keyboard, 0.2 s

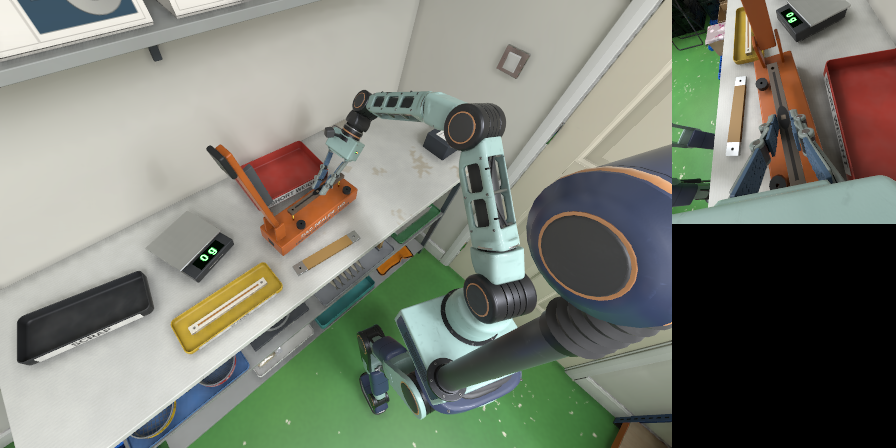R 0 745 657, -45 77 -45, -71 0 70, 21. Base. Camera 873, 5 82 57, 100 -6 0

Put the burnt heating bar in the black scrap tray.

> r4 x8
